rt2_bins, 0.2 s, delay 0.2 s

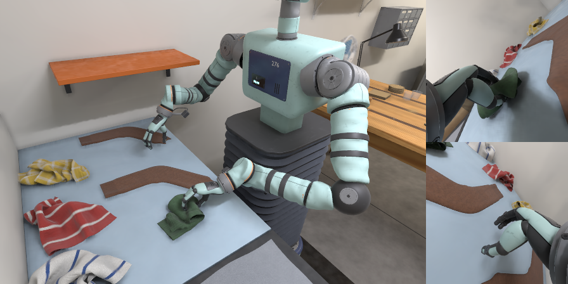R 414 -230 857, 1 0 -100, 98 18 1, 53, tips 12 6 104, 18 72 105, 4 72 105. L 452 102 819, 52 -10 -85, -83 17 -53, 18, tips 13 -28 103, 18 -57 105, 3 -59 105. Base. Camera 727 594 1414, -49 -69 -53, -83 56 3

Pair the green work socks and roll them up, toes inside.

0 128 128 128 128 128 128 87 128 128 128 128 128 128 128 128 128 124 130 131 132 145 129 246 128 128 128 128 128 128 128 128 128 128 128 128
